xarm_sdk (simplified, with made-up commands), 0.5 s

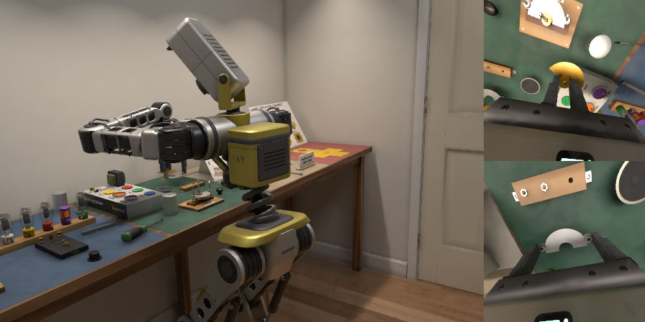R 591 -154 56, 0 0 -100, -15 99 0, 100. L 377 36 148, 0 1 -100, -23 97 1, 20. Base. Camera -937 914 501, 70 -68 -21, -70 -71 -4
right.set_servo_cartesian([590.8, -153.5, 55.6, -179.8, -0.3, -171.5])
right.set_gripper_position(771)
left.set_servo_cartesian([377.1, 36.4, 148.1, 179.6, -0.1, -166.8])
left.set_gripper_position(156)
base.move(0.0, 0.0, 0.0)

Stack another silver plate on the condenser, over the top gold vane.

right.set_servo_cartesian([590.7, -153.5, 55.4, -179.8, -0.2, -171.5])
right.set_gripper_position(709)
left.set_servo_cartesian([304.7, -41.2, 141.1, 179.7, -0.2, -143.7])
left.set_gripper_position(91)
base.move(0.1, 0.0, 0.0)
